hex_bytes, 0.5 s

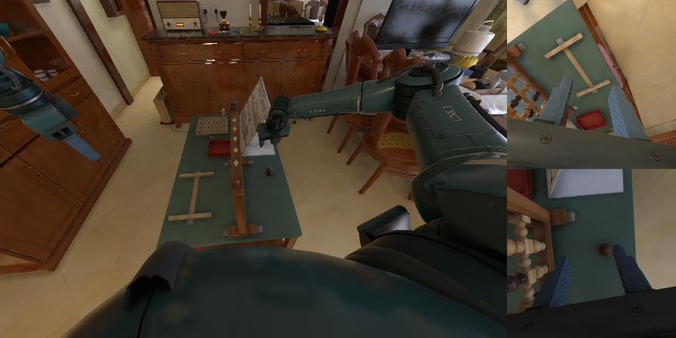R 63 445 546, -9 92 39, 97 -1 23, 51. L -396 269 303, 8 99 10, -79 0 61, 44. Base. Head -24 48. Camera 652, 0 74 67, 100 0 0

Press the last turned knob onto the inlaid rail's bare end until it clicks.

5748BFC997B57BC87B8908008008008008008009A2800800800800800
